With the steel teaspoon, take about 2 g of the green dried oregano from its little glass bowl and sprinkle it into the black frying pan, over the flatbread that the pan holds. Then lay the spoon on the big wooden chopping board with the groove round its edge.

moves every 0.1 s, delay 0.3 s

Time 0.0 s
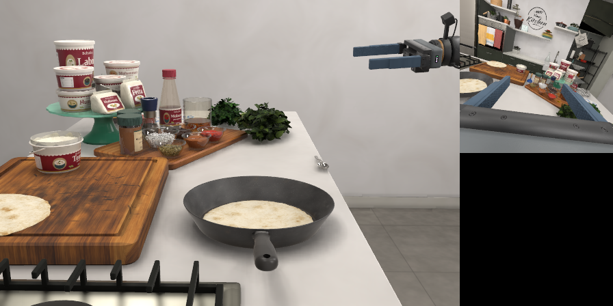C516 R583529575400507495494487599128e656467490

hold
R499501500500499499500
R498503500501498499493
R496507501502495497500
R494510502504491496487
R492514503505488494500
R490517502506487493493
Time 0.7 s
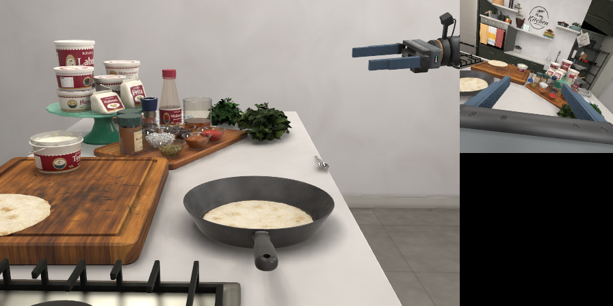C516 R583529575401508493492487599127e656467491

R490519502507486492500
R490519503506485492493
R490519504506485492500
R490519504507485491492
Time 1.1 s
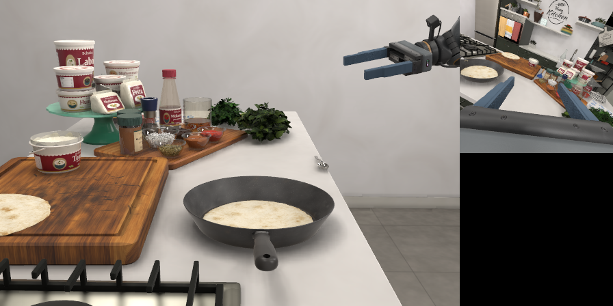C516 R579536576405519476473480594107e655466502

R491519503507485491500
R491519503507485492493
R491519504506485492500
R491519505506485492493
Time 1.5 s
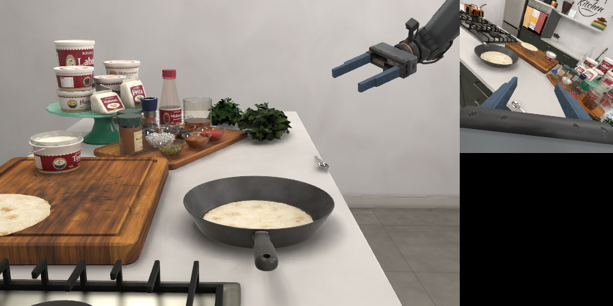C516 R575543577414531460452477585093e653468516

R491519505507485492500
R492518504507485492493
R492518504507485492500
R492519505507486492492
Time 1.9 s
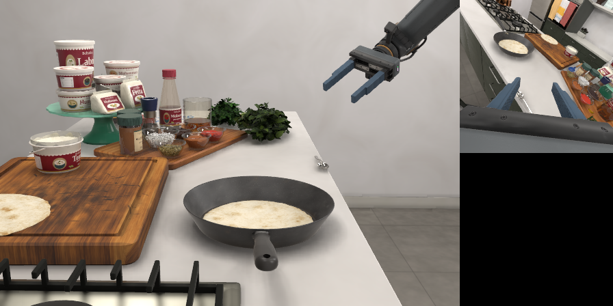C516 R572551579430546445431477569079e647471528

R492519506507486492500
R493518506506485492496
R492518506506485492500
R493519506507485492495
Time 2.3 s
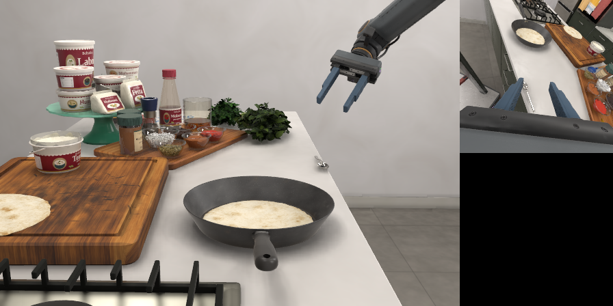C516 R568560581452561437414480547064e641474537

R493520506507485492500
R493522506507485492491
R492525505507485492500
R493528504506486492495
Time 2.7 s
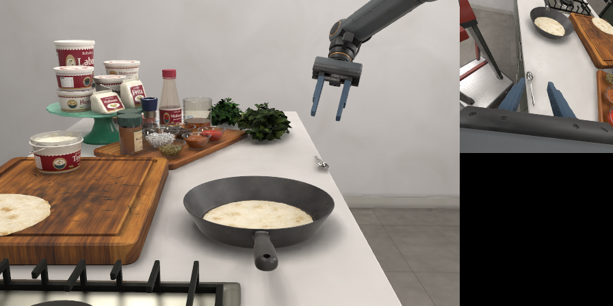C516 R565569584475571435404488524055e632479544

R495531501505489494500
R497533498503494497500
R499529496
R500520496
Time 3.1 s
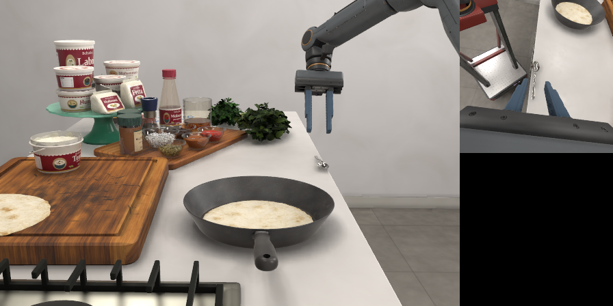C516 R562580586498579438400498502041e621485549

R500510497
hold
hold
hold
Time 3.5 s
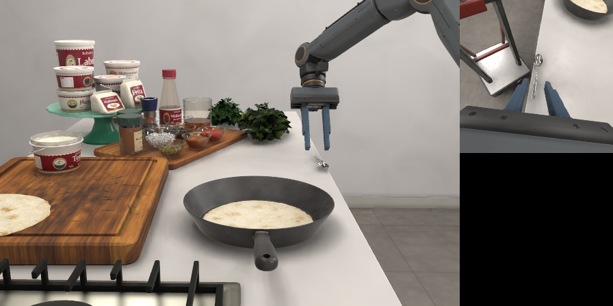C516 R561590585501580439400500499041e617488552

hold
R501503497500500500479
R501507494
R501510492
R501512491
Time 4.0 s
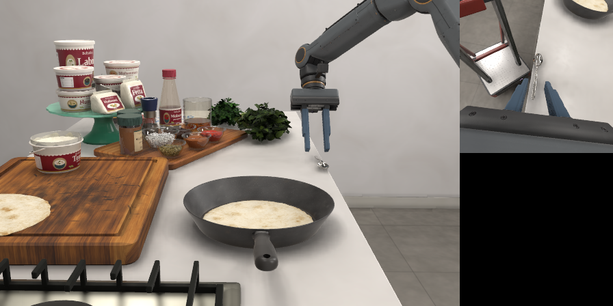C516 R561591585501580440400500499041e617488551

R502511491
R502509493
R501505496
hold
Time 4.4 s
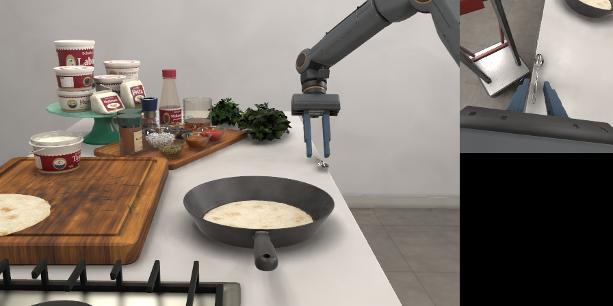C516 R562595581501580440400500499025e617488551

hold
R501503496
R501500496499500500497
hold
hold
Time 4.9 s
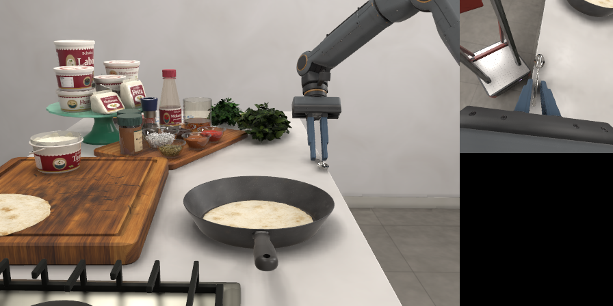C516 R562596580501580440400500499019e617487550

R500500500500500500497
hold
R499500500500500500497
hold
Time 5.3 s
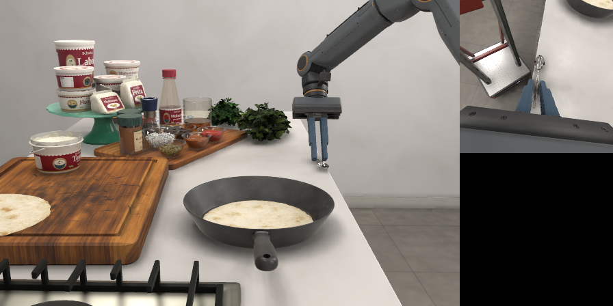C516 R562596579501580440400500499016e617487550

R500500500500500500497
hold
hold
R500499500
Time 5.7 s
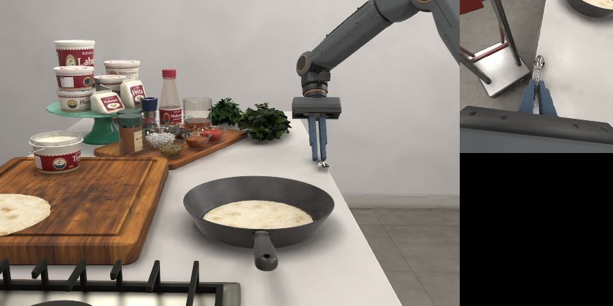C516 R562596579501580440400500498011e617487550

R498495500500501500500
R496488501501502500500
R493478502501504500500
R489468504501507500500
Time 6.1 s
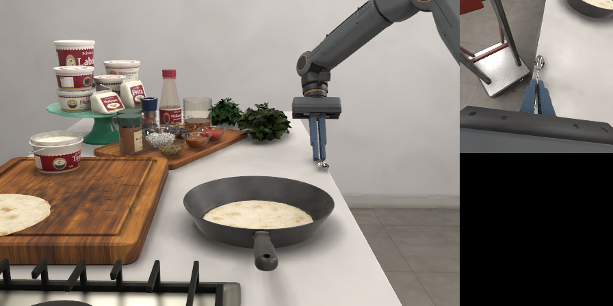C516 R562596579501580440400500499007e617487550

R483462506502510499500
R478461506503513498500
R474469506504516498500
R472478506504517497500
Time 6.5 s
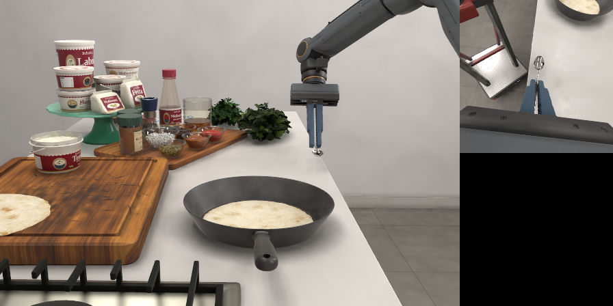C516 R559587580497581441400500505007e619485547

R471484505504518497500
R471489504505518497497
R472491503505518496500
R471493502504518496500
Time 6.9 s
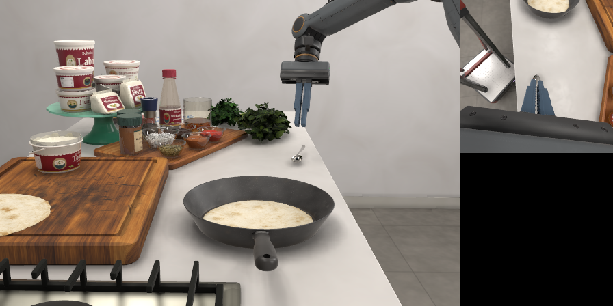C516 R547573583487585449405504530005e621482543

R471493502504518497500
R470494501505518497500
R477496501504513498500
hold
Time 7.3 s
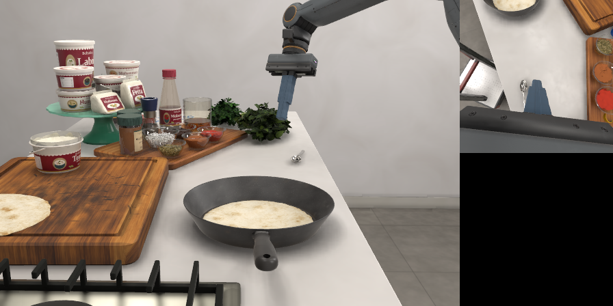C516 R536570584481589458415506552000e619481540

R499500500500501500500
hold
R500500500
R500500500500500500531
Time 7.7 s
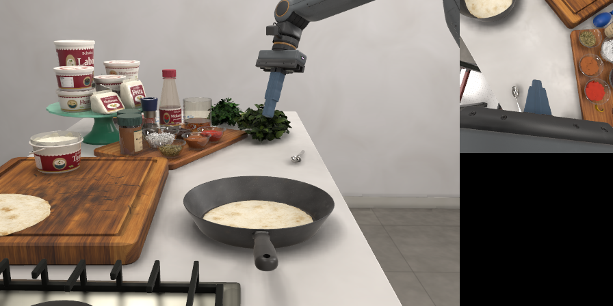C516 R527568585477591466425506566000e617481537

R503502502499499501500
R508504504499497501533
R516507509497493503500
R523511514496489504520
R531515519495487505500
R535517520494485506500
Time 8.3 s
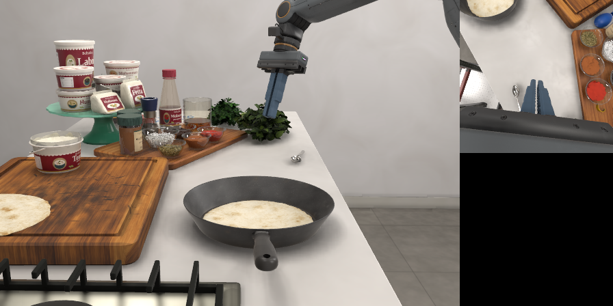C516 R529569586477591465424506565016e618481538

R538519521493484507500
R536522520493484506504
R527526513495488505500
R515529506497493503500
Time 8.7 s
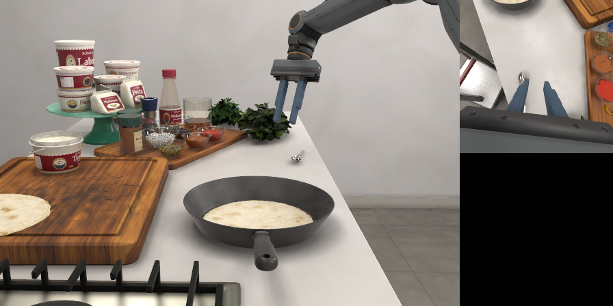C516 R539573592477587456415504552036e619484546

R506524500499496501500
R502517498
R500508498
hold
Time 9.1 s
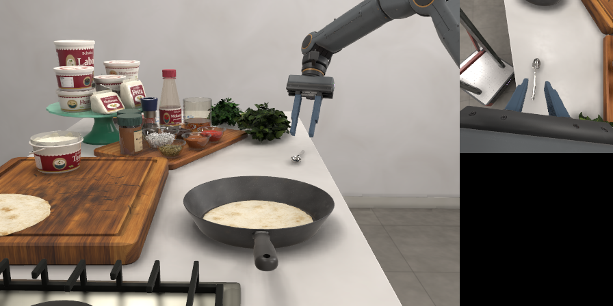C516 R553585599480580443406500533040e620490556

hold
hold
R499503497500500500496
R498508493500500500488
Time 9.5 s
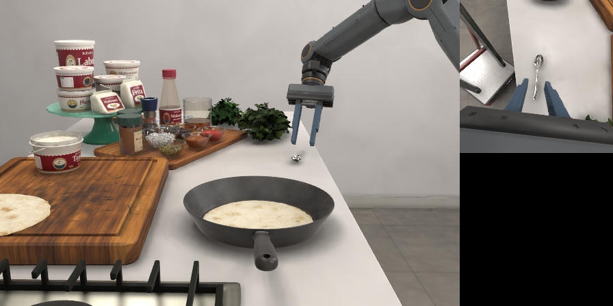C516 R553590598481580443405500532040e619491557

R497512490
R496513489500500500484
R496512491
R498509493
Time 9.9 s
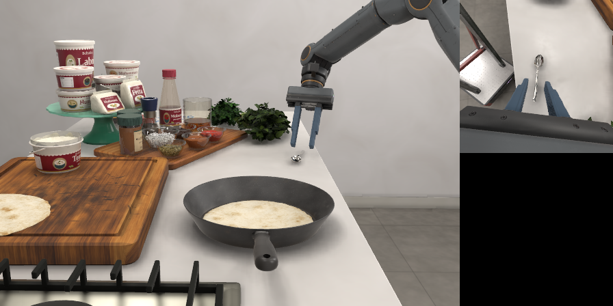C516 R552592596481580443405500532040e618491557

R499505496
hold
hold
R499502498
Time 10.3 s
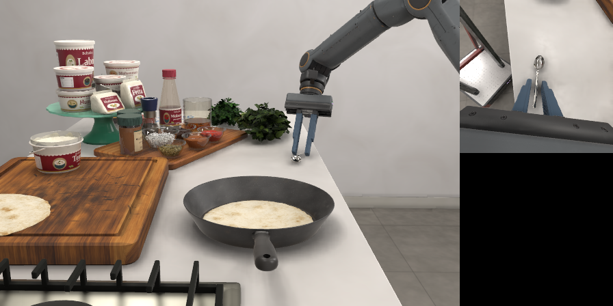C516 R551596593481580443405500532024e617491556

R499500498500500500492
hold
R500500498
hold
R500500500500500500492
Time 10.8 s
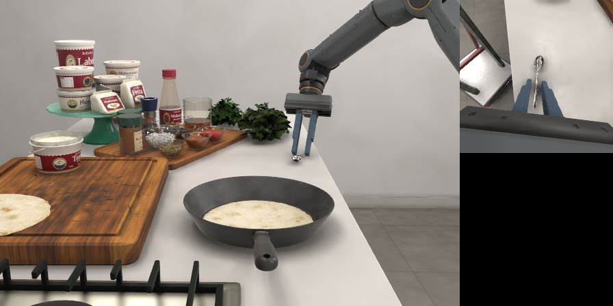C516 R551596593481580443405500531024e617491556

R500500500500500500493
R500500500500500500496
R500500500500501500497
hold
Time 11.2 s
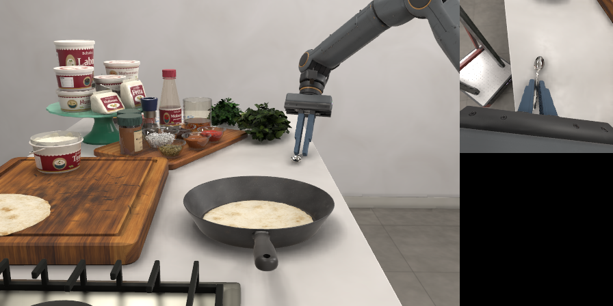C516 R551596592481580443405500531008e617491556

hold
R499499500500500500497
R499495500499500499500
R498489499499501496500
R495479499498503493500
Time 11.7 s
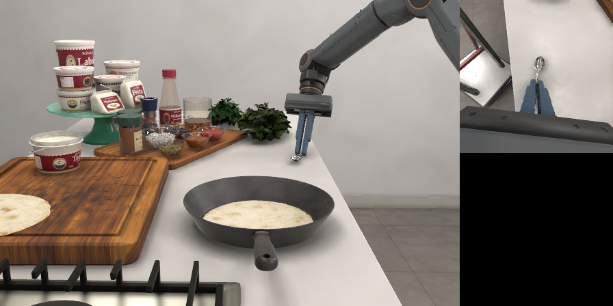C516 R551596592481580443405500532006e618491556

R491470499497505489500
R488465499496508487500
R484464497497511486500
R481469496498513488500
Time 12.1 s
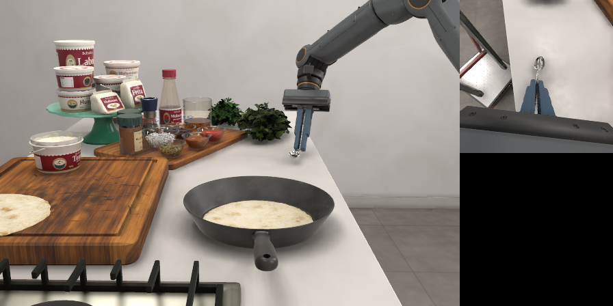C516 R550591592484580442406506534006e617491555

R477476495500515490500
R475482495502517492500
R473486493503518493500
R473489493503518494500
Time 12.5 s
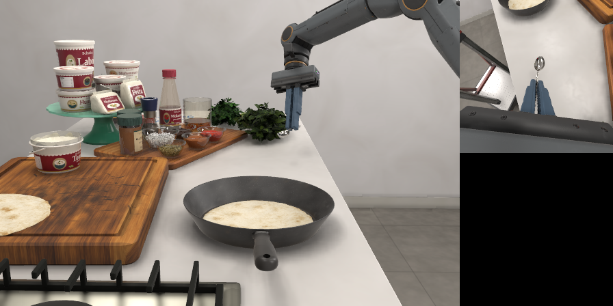C516 R543576591491581442416525547006e613492554

R471491492504518495500
R471493492505518496500
R470494491505518496500
R469494491505518496500
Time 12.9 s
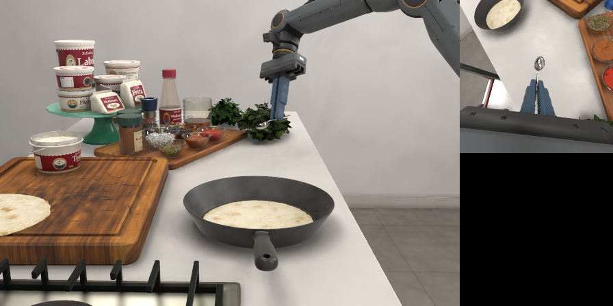C516 R532570589487584448434532568006e611490549

R468494490505518495500
R468494490506518495500
R467495489506518496500
R466496489505517496500
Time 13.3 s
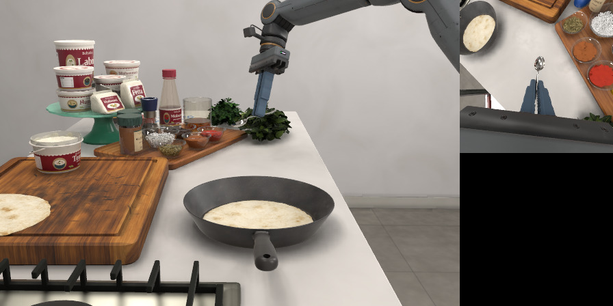C516 R521568585481588457454530583006e609488543

R464496489505517495500
R462499489506516493500
R462501490506514492500
R464505493505510491500
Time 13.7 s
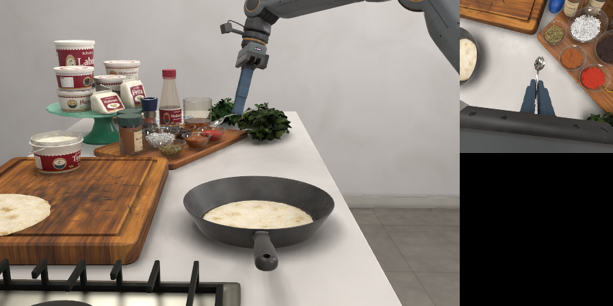C516 R505565580478593472483525595006e605487538

R470507495505506491500
R478507497504504493500
R486504498502502495500
R493502500
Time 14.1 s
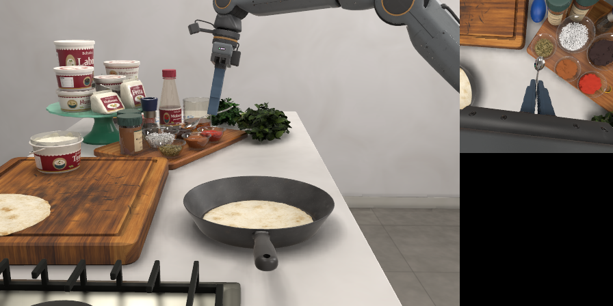C516 R489565576485598484505517598006e592496536

hold
hold
hold
R500503499501500499500
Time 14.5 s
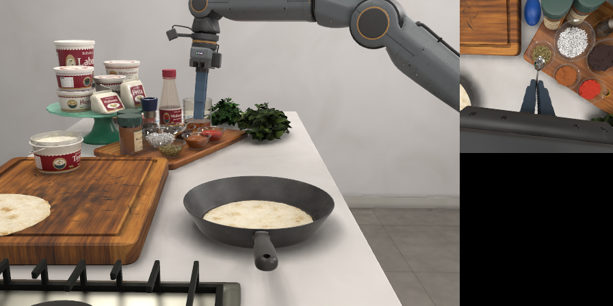C516 R482568576493599488510512599006e581507537

R499506499501499497500
R498511498502499495500
R497515498502498493500
R495517498502498494500
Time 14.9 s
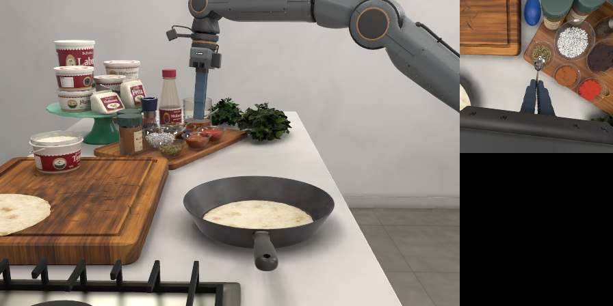C516 R482568576492599488510512599006e581507537

R493519500501499496500
R493515500500500500500
R493513500499501504500
R495508500497502509500
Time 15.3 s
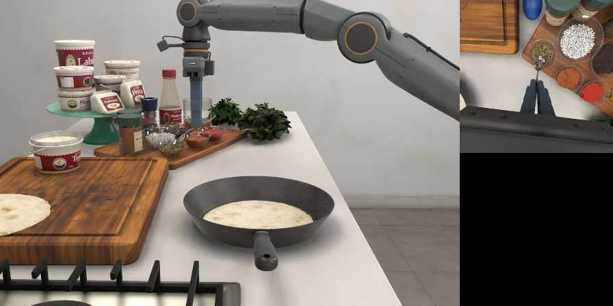C516 R481574575501600491508508599006e575515537

R496507500496503512500
R497505501496503513500
R498504500495503513500
R498502500495503514500
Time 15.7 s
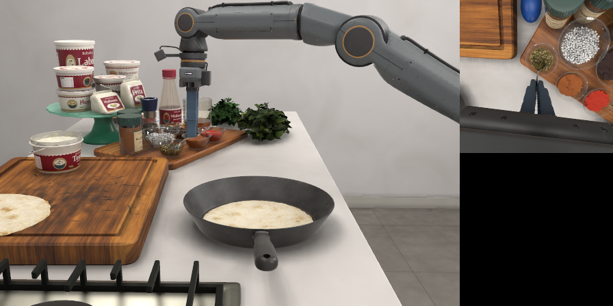C516 R478579575499600491509510599006e576514537

R498500501495503514500
R498499500495502514500
R498499500495501513500
R500496501497501514500
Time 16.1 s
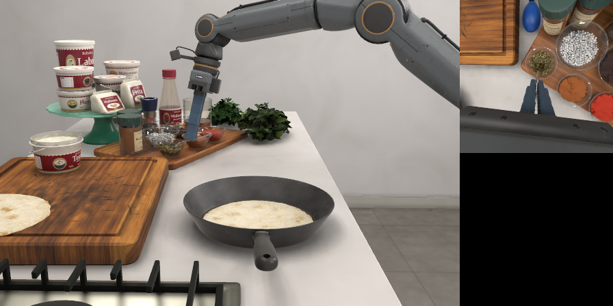C516 R477582575477596483510520598006e586502537

R502496502498501514500
R505494503499500515500
R507495502499499515500
R513492496500497514500
